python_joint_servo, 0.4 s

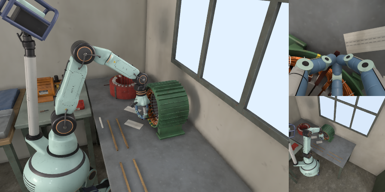R joints 28 7 111 -6 50 -80, 352 -233 83, -5 -17 -98, 55 82 -17, 0, tips 0 -9 146, 6 4 146, -6 4 146. Torso joints 143. Base. Camera -467 -828 810, 70 51 -50, 60 -80 2
arm.servo_j([0.486, 0.128, 1.930, -0.106, 0.874, -1.397])
arm.gripper.move(0.000)
arm.move_thumb(0.000, -0.009, 0.146)
arm.move_index(0.006, 0.004, 0.146)
arm.move_middle(-0.006, 0.004, 0.146)
torso.move(0.143)
base.move(0.000, 0.000, 0.000)

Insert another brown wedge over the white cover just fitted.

arm.servo_j([0.487, 0.137, 1.919, -0.109, 0.853, -1.391])
arm.move_thumb(0.000, -0.002, 0.142)
arm.move_index(-0.003, -0.002, 0.140)
arm.move_middle(0.003, -0.002, 0.140)
